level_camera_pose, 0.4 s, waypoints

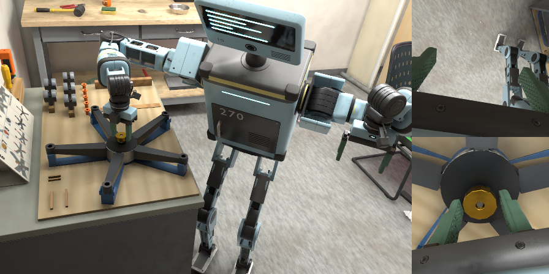R -234 824 1123, 0 100 -1, 93 -1 -36, 49. L 513 655 848, 0 100 0, -93 0 37, 110. Base. Camera 930, 5 58 81, 100 -9 0
R441706531500600499593499464049 L628664462500600500407500537110 B500500500

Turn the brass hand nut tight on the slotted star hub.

R441706531501600500600499508033 B500500501
